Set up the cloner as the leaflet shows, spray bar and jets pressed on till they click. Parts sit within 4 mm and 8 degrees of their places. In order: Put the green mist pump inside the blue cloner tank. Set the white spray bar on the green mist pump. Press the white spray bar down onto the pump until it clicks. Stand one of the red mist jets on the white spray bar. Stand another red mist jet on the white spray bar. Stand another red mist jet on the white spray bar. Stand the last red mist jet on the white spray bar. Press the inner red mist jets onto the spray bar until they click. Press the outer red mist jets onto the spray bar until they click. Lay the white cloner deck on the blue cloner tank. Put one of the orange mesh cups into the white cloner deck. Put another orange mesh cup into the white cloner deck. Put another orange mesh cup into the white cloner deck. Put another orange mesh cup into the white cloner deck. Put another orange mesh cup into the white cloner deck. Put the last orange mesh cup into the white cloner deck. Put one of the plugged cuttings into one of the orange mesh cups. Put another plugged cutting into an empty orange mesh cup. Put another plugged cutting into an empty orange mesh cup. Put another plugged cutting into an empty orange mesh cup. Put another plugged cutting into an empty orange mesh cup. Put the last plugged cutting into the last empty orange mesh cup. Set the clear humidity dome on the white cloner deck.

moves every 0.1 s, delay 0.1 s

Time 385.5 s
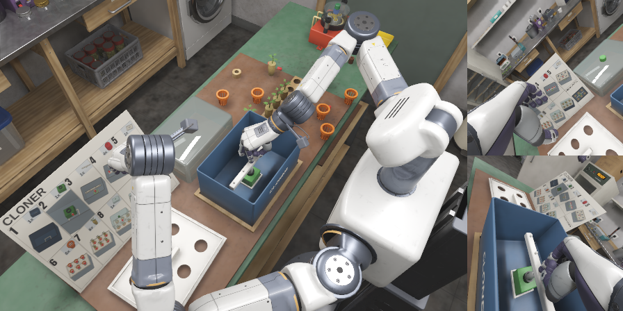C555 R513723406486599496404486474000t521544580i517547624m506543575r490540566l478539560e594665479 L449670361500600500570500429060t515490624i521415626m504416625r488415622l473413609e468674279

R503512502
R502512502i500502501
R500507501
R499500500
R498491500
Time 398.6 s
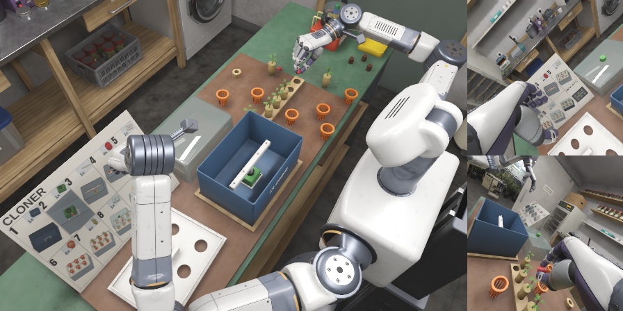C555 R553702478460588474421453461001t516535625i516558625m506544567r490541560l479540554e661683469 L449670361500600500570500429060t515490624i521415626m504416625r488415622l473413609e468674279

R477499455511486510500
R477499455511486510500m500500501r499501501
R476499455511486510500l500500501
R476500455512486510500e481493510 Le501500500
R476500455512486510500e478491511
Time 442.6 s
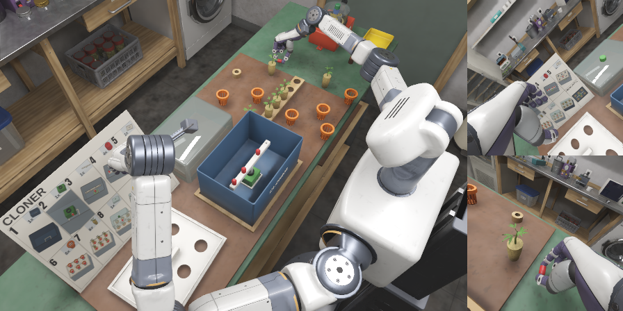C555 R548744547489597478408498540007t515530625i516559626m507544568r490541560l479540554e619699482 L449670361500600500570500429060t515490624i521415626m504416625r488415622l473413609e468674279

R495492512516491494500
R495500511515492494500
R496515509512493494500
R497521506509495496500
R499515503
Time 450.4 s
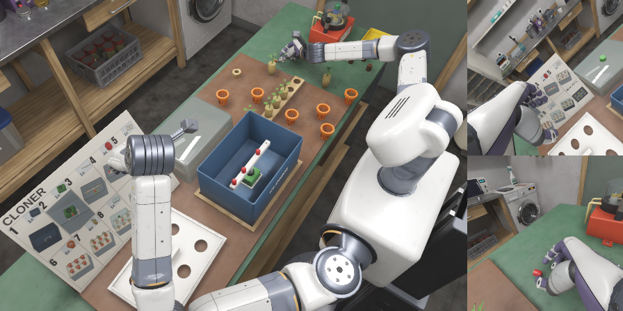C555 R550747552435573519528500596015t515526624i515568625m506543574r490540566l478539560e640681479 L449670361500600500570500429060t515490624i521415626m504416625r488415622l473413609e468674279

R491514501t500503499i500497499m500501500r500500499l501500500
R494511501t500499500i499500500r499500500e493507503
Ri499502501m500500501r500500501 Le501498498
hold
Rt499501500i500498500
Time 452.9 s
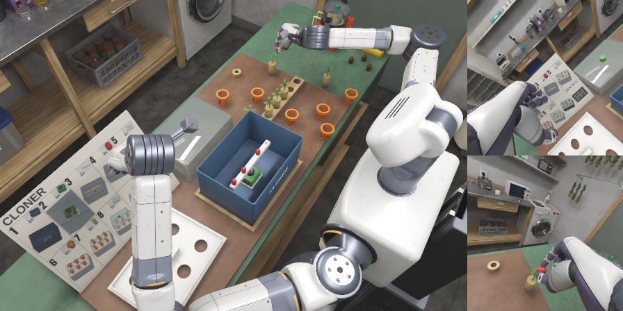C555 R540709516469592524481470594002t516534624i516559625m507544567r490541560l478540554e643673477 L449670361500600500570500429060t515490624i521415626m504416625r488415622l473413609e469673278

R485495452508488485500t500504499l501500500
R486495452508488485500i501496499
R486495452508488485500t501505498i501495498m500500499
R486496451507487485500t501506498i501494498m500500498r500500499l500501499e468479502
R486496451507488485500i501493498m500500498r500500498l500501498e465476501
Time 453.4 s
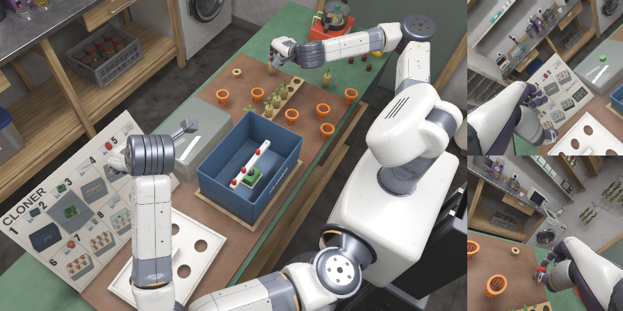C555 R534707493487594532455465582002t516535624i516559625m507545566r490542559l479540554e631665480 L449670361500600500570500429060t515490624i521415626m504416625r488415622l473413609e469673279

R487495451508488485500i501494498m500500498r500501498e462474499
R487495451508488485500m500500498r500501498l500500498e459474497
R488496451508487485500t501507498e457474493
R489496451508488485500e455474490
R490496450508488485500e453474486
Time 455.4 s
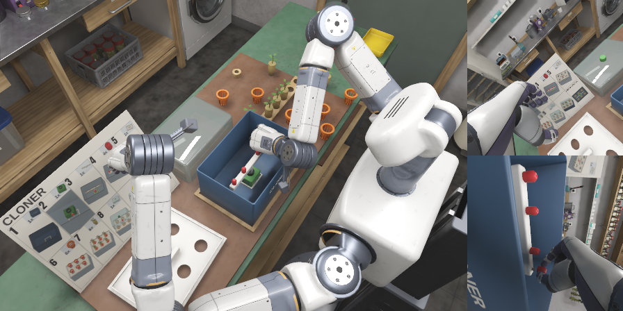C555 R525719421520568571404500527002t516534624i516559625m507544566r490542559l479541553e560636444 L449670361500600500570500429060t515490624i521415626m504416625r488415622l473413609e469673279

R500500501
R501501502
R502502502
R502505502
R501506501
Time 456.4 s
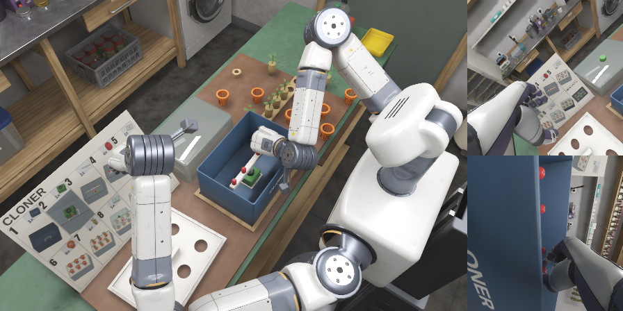C555 R525722422520568571404500527001t516535624i516559625m507544567r490542560l479541554e558638444 L449670361500600500570500429060t515490624i521415626m504416625r488415622l473413609e469673279

hold
hold
Rt500501500i500499500
Rt500499500i500499500m501500500r500501499l500501499
Rt500498500i500502500
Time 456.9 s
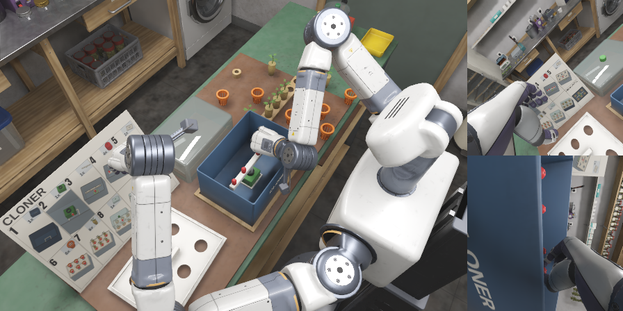C555 R525722422520568571404500527002t516535624i516559625m506544568r490541560l478540555e558638444 L449670361500600500570500429060t515490624i521415626m504416625r488415622l473413609e469673279

Rt500496500i500504500
hold
Rt500497500i500503500m499500502r500500502l500500501
Rt499497500i499502500l501498503
Ri499502500m499500502
R500489500m500500502r499500502l501499503
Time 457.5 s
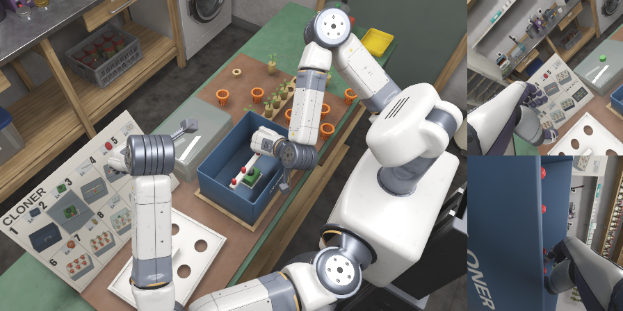C555 R525722422520568571404500527009t516530624i515564625m506544570r490542561l479539556e558638444 L449670361500600500570500429060t515490624i521415626m504416625r488415622l473413609e469673279

R500470500i500501500m500500502l500500502e520480502
R500451500m500500502r500500502e532471504
R500442500m500500502r500500502l500500502e538470505
R501451500t500499500m500500502e531478505
R501474500r500499501e517488502
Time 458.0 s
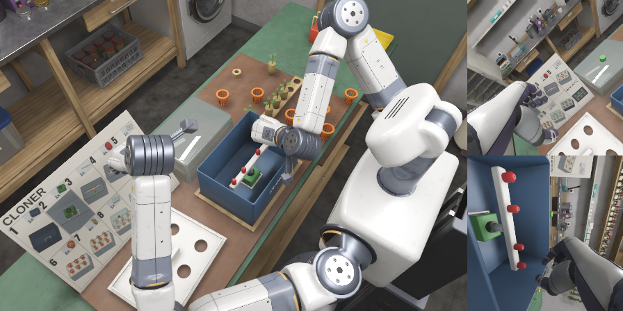C555 R525707422519568570404500527011t515529624i515565625m506544572r490542564l479539559e569629445 L449670361500600500570500429060t515490624i521415626m504416625r488415622l473413609e469674279

Rr500499501
Rm500500501
Rr500499501
R500500500 Lt501500500
Lt516492501i501490499m500495501
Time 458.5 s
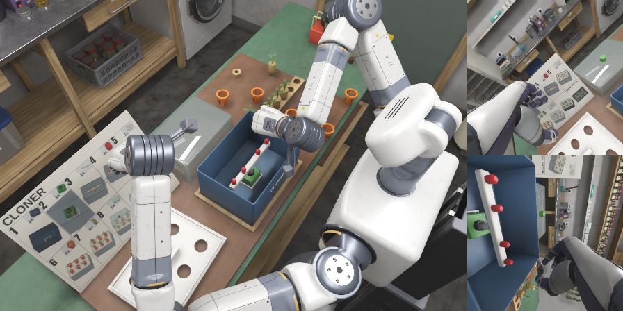C555 R525700422520568571404500527012t515528624i515565625m506544574r490540566l479539560e573626446 L449670361500600500570500429060t515490624i521415626m504416625r488415622l473413609e469673279

Lt542471495i502477496m500483502r499490500l499497499
Lt553448479i504457483m500457495r498469496l495488495
Lt536433461i504457478m500442479r496451484l491478489
Lt498433455i503472482m500459481r496459481l490473482
Lt484456469r498479486l493478482
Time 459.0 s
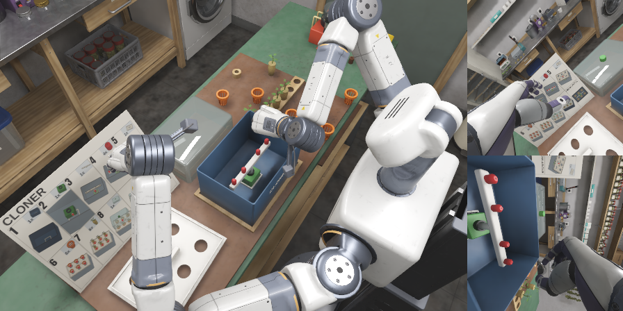C555 R525700422520568571404500527012t515528624i515565625m506544574r490540566l479539560e573626446 L449670361500600500570500429049t574428596i525367607m504361615r484373613l466395601e469673279

Lt490481485i501494493m500493494r499491492l497491492
Lt497498498i497506506m500503503l499496497
Lt498514510i491537523m499537518r500522513l500507506
Lt489528514i491571527m500587506r503569516l505542516
Lt477540509i495573515m502592468r507594481l514574497
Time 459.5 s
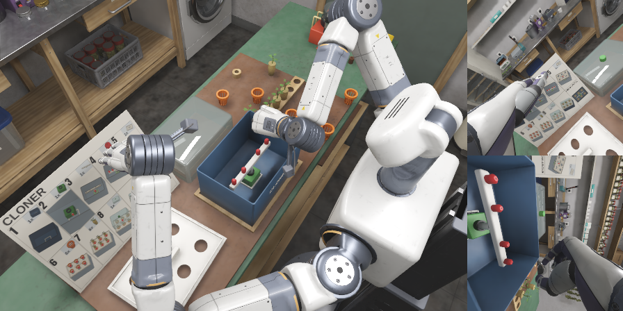C555 R525700422520568571404500527012t515528624i515565625m506544574r490540566l479539560e573626446 L449670361500600500570500429019t559402579i522372612m504363616r483364606l461381590e469673279

Lt468541496i500553500m503559449r506569453l515567468
Lt475530492r504529452l504536461
Lt487515496l504508476
Lt492504497r500500493l503500492
Rt500500501i500501500 Lt496501498m500500499r500500498l502500495
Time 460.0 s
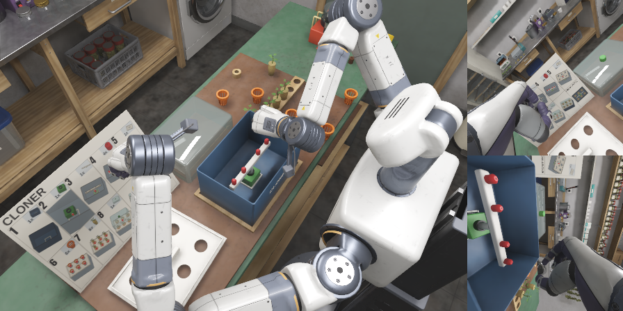C555 R525700422520568571404500527012t515528624i515565625m506544574r490540566l479539560e573626446 L449670361500600500570500429000t524455584i517451625m506457575r490460567l476462564e469673279

Rt514507500i499511501m500499504r500500501 Lt499501497
Rt538523493i501538498m498509530r500500517l500500504 Lt499501498l501500497
Rt548541477i504558486m496551551r496527548l497508529
Rt534553462i509557476m497595531r493579545l487542544 Lt499499498i499498501
Rt502555457i509536479m500592498r493597513l478575523 Li499498501
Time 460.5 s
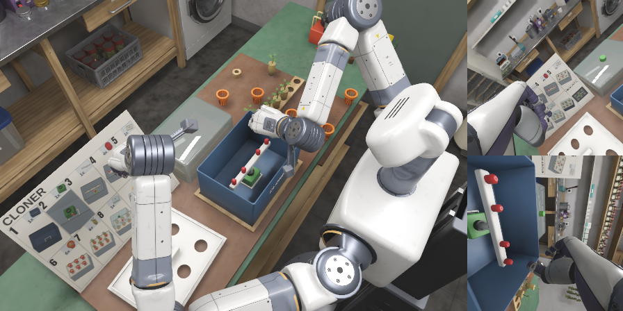C555 R525700422520568571404500527016t554549617i516604623m504556610r490542590l480539570e573626446 L449670361500600500570500429000t521457582i518454624m506457575r490460566l478462560e469673279

Rt492535471i507515488m502552480r497573482l484572495 Lt500499499
Rt490516486i504506494r500523488l495532489
Rt495501500i498492507m501500500r500503498l501509493
Rt497487509i491464523m499463517r501480512l501495503
Rt490473514i491430526m500415504r504430510l507461512
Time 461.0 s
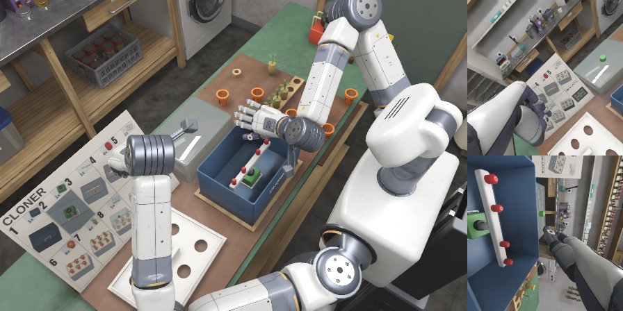C555 R525700422520568571404500527025t559602575i526638603m504646609r483637605l460615593e573626446 L449670361500600500570500429000t521456580i517453624m506457575r490460566l478462560e469673279

Rt479461509i495427514m502409467r507408475l515429493
Rt469456498i500447500m503442450r506432450l516435466
Rt477470495m502482464r503475455l504466458
Rt487484495l505493475
Rt495496496i500495499r500500494l503500492
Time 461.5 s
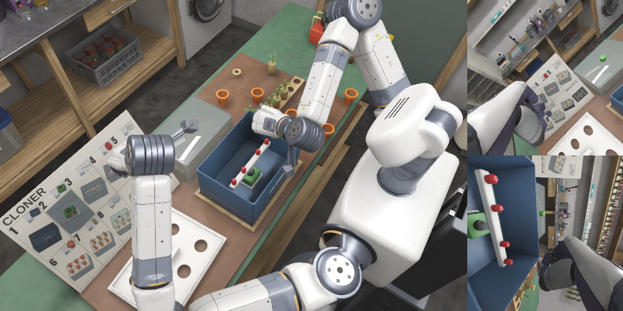C555 R525700422520568571404500527000t528550585i517552626m506544578r490540572l475538569e573626446 L449670361500600500570500429000t521456580i517453624m506457575r490460566l478462560e469673279

R499500500499499500500t497497497i500496499m500500499l501500497 L503502502500502500500
R494502499494495501500i500498499 L516511510502508500500
R488503499489490502500 L532523520504514501500
R486505499487488503500i500501500 L542530526505518502500
R486505499486487503500t499500500i500502501 L545531528506519502500
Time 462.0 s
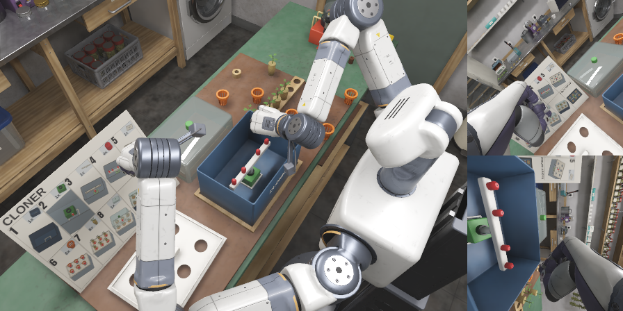C555 R522701421513575565402500519000t522544580i518546624m506544575r490540566l477538560e577629453 L457676365499600503561503421000t521456580i517453624m506457575r490460566l478462560e468678278

R487505498485487503500i500502501 L545531528506519502500
R488505498485487503500 L544531527506519501500
R489505498485487504500 L544532527506520501500
R491506499485487504500 L544532527506519502500
R493506499485487503500 L544532527506519502500e497518511
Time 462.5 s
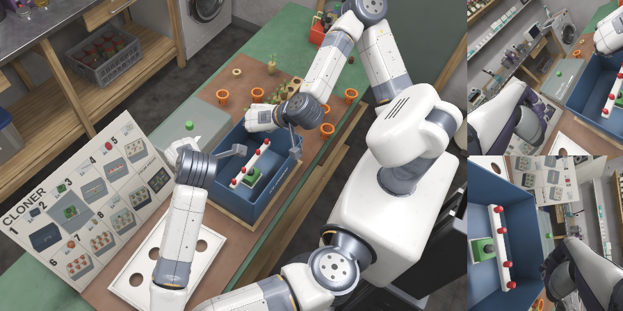C555 R515704419496589546400497498000t521544580i518548624m506544575r490540566l477538559e587640466 L478691379498599513533513406000t521456580i517453624m506457575r490460566l478462560e468687280

R495506498485487503500e526524522 L544531527506519502500e497517514
R497505498485487503500 L543531527506519501500
R500505497486487503500 L542531526506519501500
R504506497486487503500 L538536524505517501500
R507506497485487504500 L532536520504514502500
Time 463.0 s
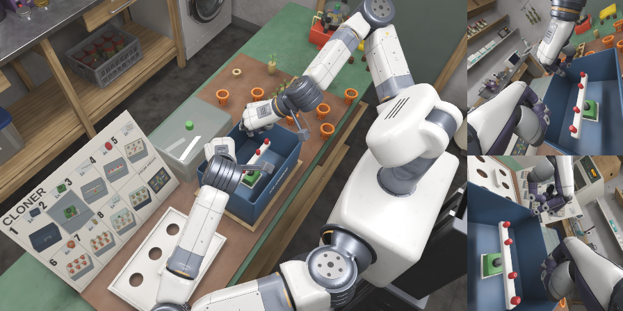C555 R513707417484596522403489478000t521544580i518548625m506544575r490540566l477538559e600652476 L499706392501597523501523403000t521456580i517453624m506457575r490460566l478462560e466697289

R510507497485487504500 L520526513503509501500
R511508497485488503500 L509511505
R510513496487489503500
R508517497489490503500
R505514498493494502500
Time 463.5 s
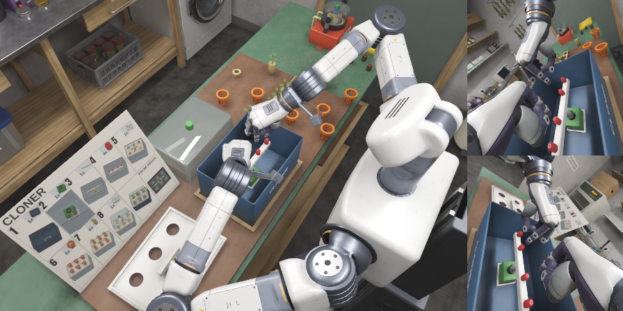C555 R518712415477597495410477462000t521544580i518548625m506544575r490540566l477538559e614665481 L507714397502597526491526404000t521456580i517453624m506457575r490460566l478462560e467702291

hold
R500501499499500500500
hold
hold
hold
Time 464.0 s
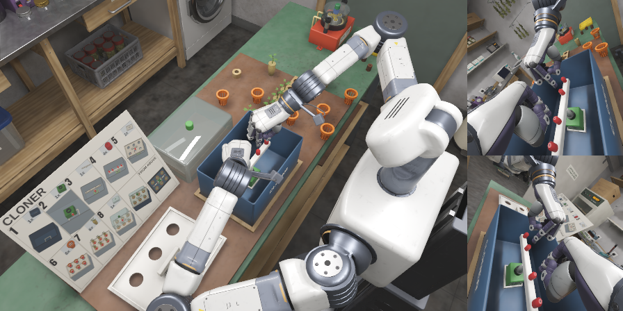C555 R518714414476596490412474460000t521544580i518548625m506544575r490540566l477538559e615667482 L506714397503597526491526404000t521456580i517453624m506457575r490460566l478462560e467702291

R500504501 L500503501
R500507500500499499500 L500507500
R500510499 L501510500
R500510499 L500510500
R500510500e498501500 L500509500
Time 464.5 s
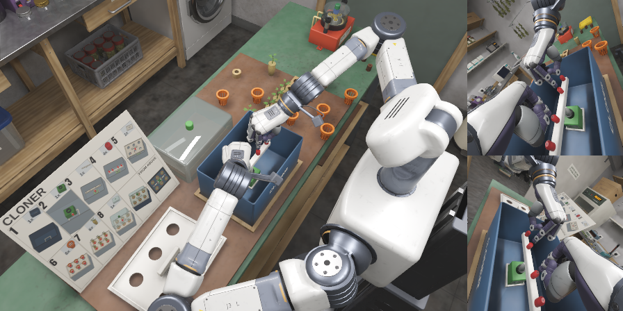C555 R518718414477597489412475460000t521544580i518548625m506544575r490540566l477538559e614668482 L506718397503597526491526404000t521456580i517453624m506457575r490460566l478462560e467704291

R501509501 L499508500
R501508502 L499508499
R501509502 L498509499
R500509502i499500500
R499507502
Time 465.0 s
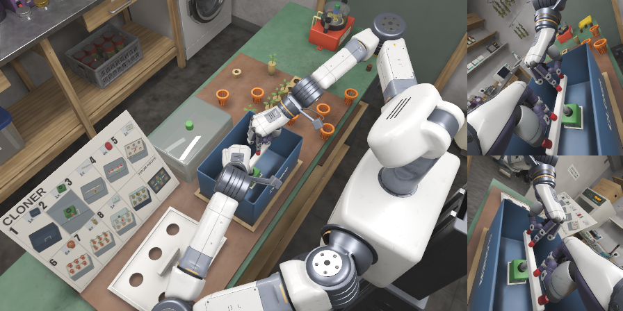C555 R519720414476596489412473460000t521544580i517549625m506544575r490540566l477538559e614669482 L506720396502596527491527404000t521456580i517452625m506457575r490460566l478462560e468705289

R499501502 L499501501
R499494501 L500494501
R499488500 L501487501
R499484499 L501484501
R500487498 L501487500
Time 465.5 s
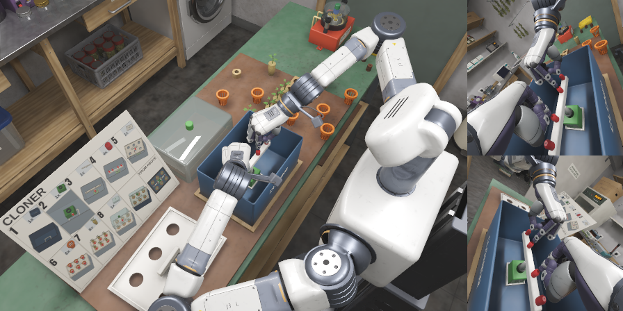C555 R518716414477597489412475460000t521544580i517548625m506544575r490540566l477538559e614667482 L506716397503597526491526404000t521456580i517453624m506457575r490460566l478462560e467703291

hold
L500499500
hold
hold
R508501511 L493500489
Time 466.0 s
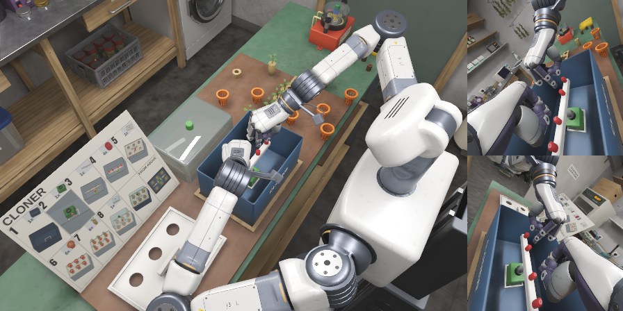C555 R518714414477597489412474460000t521544580i517548625m506544575r490540566l477538559e614666481 L506714397503597526491526404000t521456580i517453624m506457575r490460566l478462560e467702292

R515501521 L486501479
R519503527 L482503474
R518506524 L485506476
R511509517 L489509484
R504511508500500500500 L495511493
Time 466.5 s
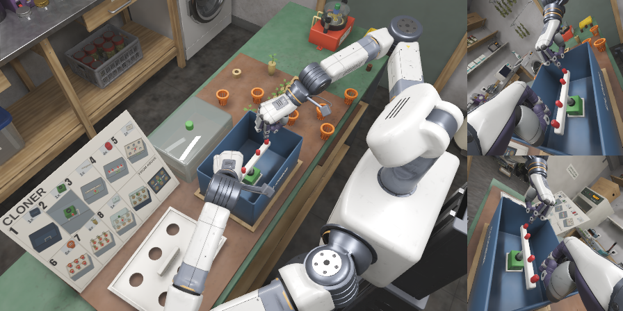C555 R526716424477597489412474460000t521544580i517548625m506544575r490540566l477538559e629672481 L500716387502597526491526404000t521456580i517453624m506457575r490460566l478462559e471701276

R500510502e501500500 L498510500
R500510501 L498510500
R501508501 L498508500
R501509501 L499508499
R501509501 L499509500
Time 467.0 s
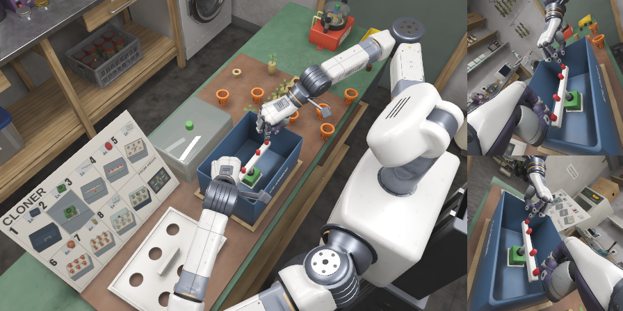C555 R526719424476596490412474460000t521545580i517549625m506544575r490540566l477538559e629672481 L499719386502596527491527404000t521456580i517452624m506457575r490460566l478462560e472702275

R500508502i500499500 L498507500
R500502501 L499501501
R499495501 L499494501
R499489500i500498499 L500488501
R499485499 L501484501
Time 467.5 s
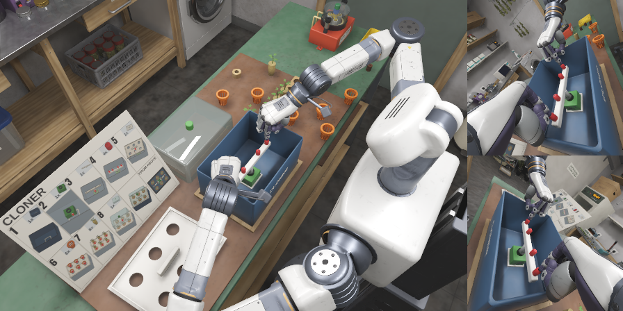C555 R526718425477597489412475460000t521544580i517548624m506544575r490540566l477538559e629672481 L499718387503597526491526404000t521456580i517453624m506457575r490460566l478462560e471701275

R500488498 L502488500
R500494499i500499500 L501494500
hold
Ri500501500
hold
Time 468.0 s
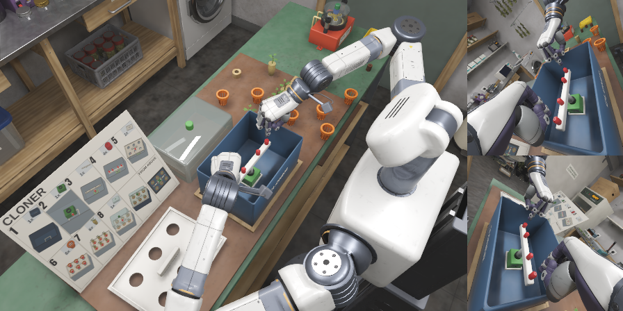C555 R526715424477597489412474460000t521544580i517547624m506544575r490540566l477538559e629671481 L499714387503597526491526404000t521456580i517453624m506457575r490460566l478462560e471700276

hold
Ri500502501
Ri500502501
hold
hold
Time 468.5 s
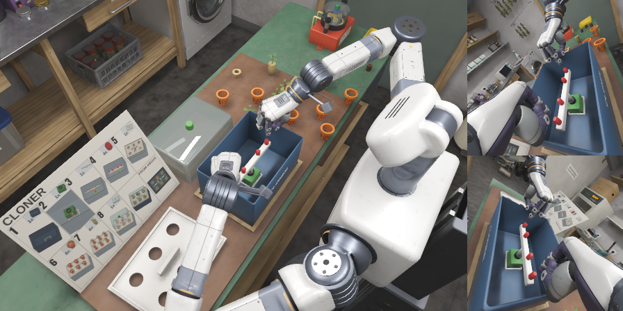C555 R526715424477597489412474460000t521544580i518548625m506544575r490540566l477538559e629671481 L499714387503597526491526404000t521456580i517453624m506457575r490460566l478462559e471700276

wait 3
R500493500 L500493500
R500479500 L500480500
R500467500 L500468500e494483508
R500462500 L500462500
R500468500e500487497 L500469500
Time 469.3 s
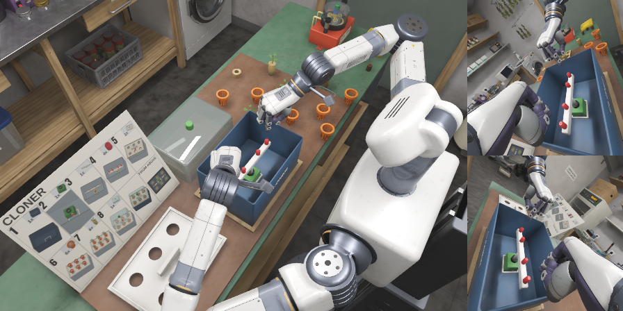C555 R526704424476597489412474460000t521544580i518548625m506544575r490540566l477538559e630668480 L499704387502597526491526404000t521456580i517453624m506457575r490460566l478462559e469695279

R500482500 L500483500
hold
hold
hold
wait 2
B500495501
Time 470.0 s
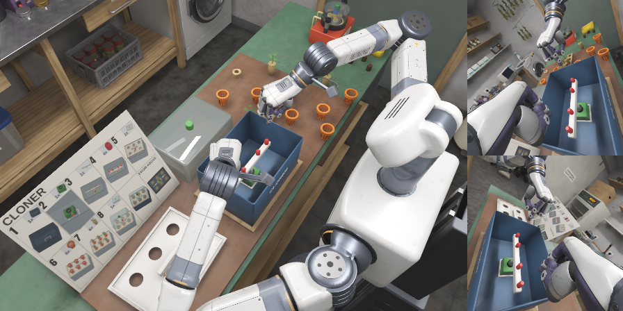C555 R526700424477597489412474460000t521544580i518548625m506544575r490540566l477538559e630665480 L499700387503597526491526404000t521456580i517453624m506457575r490460566l478462559e468693280

B500486504
B500474507
B500464509
B500455511
B499448513
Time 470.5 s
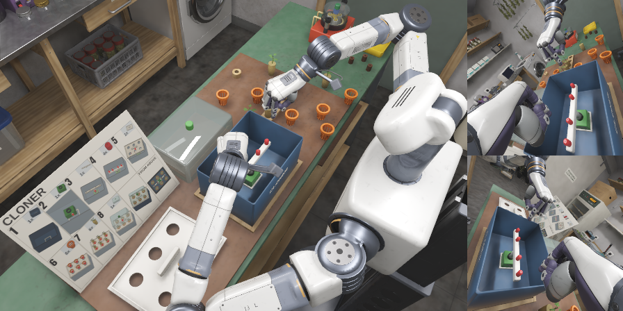C555 R532700434477597489413474457000t521544580i518548625m506544575r490540566l477538559e635665492 L507700396502597526493526404000t521456580i517453624m506457575r490460566l478462559e478693289

B499441516
B498436517
B497433517
B496430518
B495432518
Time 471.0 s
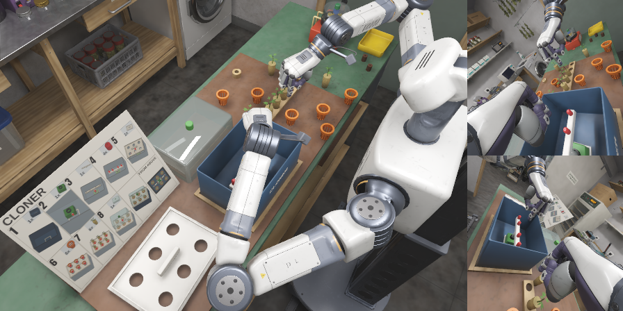C555 R547700458478597487416474452000t521544580i518548625m506544575r490540566l477538559e646665522 L524700418500597526499526403000t521456580i517453624m506457575r490460566l478462559e502693309

B494433518
B494436517
B494441515
B493448513
B494455512
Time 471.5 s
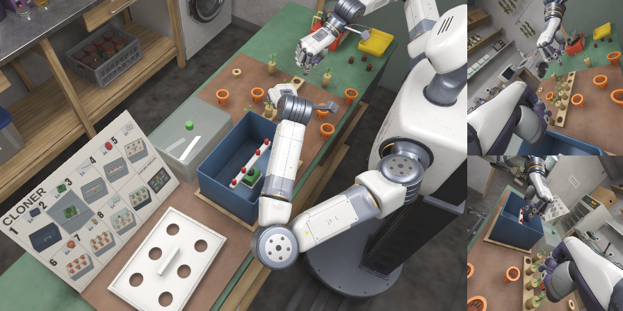C555 R562700481478597486419474447000t521544580i518548625m506544575r490540566l477538559e657665550 L541700439499597526505526404000t521456580i517453624m506457575r490460566l478462559e526693329

B495465510
B496474507
B498484504
hold
hold
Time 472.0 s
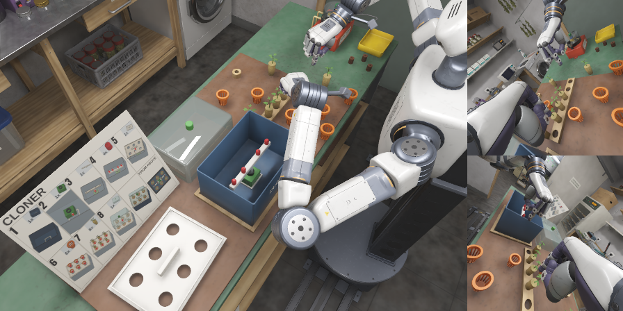C555 R568700489479597485420474445000t521544580i518548625m506544575r490540566l477538559e660665561 L548700447498597526507526404000t521456580i517453624m506457575r490460566l478462559e534693337

hold
hold
hold
hold
Lt500500503i500495501m500500501
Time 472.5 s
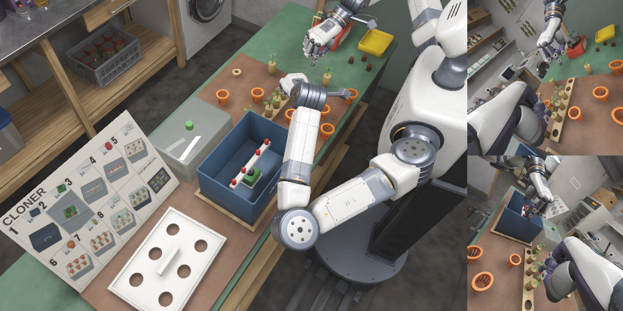C555 R567700488479597485420474445000t521544580i518548625m506544575r490540566l477538559e660665560 L548700447498597526507526404000t521456580i517453624m506457575r490460566l478462559e534693336

Lt499503520i498480504m500498513
Lt496522539i499462504m499484536
Lt495545539i503451500m499453546
Lt496548522i505462497m500449534l501499500
Lt498535503i504476495m501460512
